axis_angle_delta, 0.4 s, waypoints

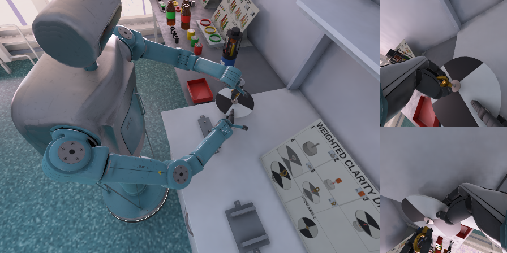R 556 200 51, 30 95 1, 0 1 -100, 0, tips 16 36 123, 21 49 124, 4 50 124. L 563 273 96, 1 1 -100, -50 -87 -1, 16, tips 15 -31 124, 21 -62 125, 4 -62 125. Base. Camera 346 -426 825, 1 56 -83, 100 7 5

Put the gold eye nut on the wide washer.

right position: 0.0 0.0 0.0; rotation: -0.23 0.77 -0.60 0.1; thumb: 0.5 3.1 -1.5; index: -0.3 -2.4 -1.4; middle: 0.0 -0.8 -0.4
left position: 0.8 -0.5 -0.3; rotation: 0.93 -0.37 0.07 0.8; gripper: 0.1; thumb: 0.2 -1.9 -0.6; index: -0.1 1.1 -0.4; middle: 0.0 0.4 -0.2
base: 0.0 0.0 0.0
